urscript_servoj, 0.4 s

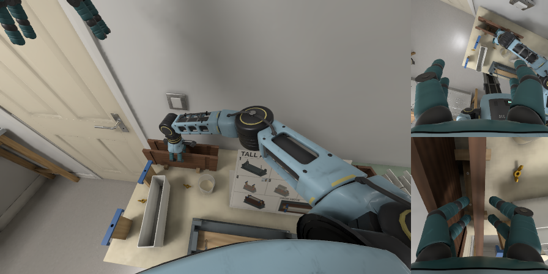R joints 80 -2 -108 55 91 -70 -102, 516 25 984, 0 -1 -100, -94 35 0, 32, tips 19 -24 131, 19 24 131, -19 23 131, -19 -24 131. L joints 144 11 -128 43 -38 115 -65, 498 169 1503, 0 0 -100, 0 -100 0, 112, tips 19 66 131, 19 -66 131, -19 -66 131, -19 66 131. Torso joints 878. Base. Head -13 50. Camera 130 -17 1573, 62 -15 -77, -23 -97 0
servoj([1.3966, -0.0269, -1.8875, 0.9635, 1.5968, -1.2181, -1.7746]) # right
rq_move(183) # right
set_thumb([0.019, -0.024, 0.131]) # right
set_index([0.019, 0.024, 0.131]) # right
set_middle([-0.019, 0.023, 0.131]) # right
set_ring([-0.019, -0.024, 0.131]) # right
servoj([2.5127, 0.1893, -2.2334, 0.7439, -0.6629, 2.0032, -1.1319]) # left
rq_move(0) # left
set_thumb([0.019, 0.066, 0.131]) # left
set_index([0.019, -0.066, 0.131]) # left
set_middle([-0.019, -0.066, 0.131]) # left
set_ring([-0.019, 0.066, 0.131]) # left
set_torso([0.878])
set_base([0.000, 0.000, 0.0000])
set_head([-0.2333, 0.8759])

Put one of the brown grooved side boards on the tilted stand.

servoj([1.3953, -0.0271, -1.8886, 0.9631, 1.5946, -1.2156, -1.7736]) # right
rq_move(207) # right
set_thumb([0.019, -0.019, 0.131]) # right
set_index([0.019, 0.018, 0.131]) # right
set_middle([-0.019, 0.018, 0.131]) # right
set_ring([-0.019, -0.019, 0.131]) # right
set_head([-0.2319, 0.8744])
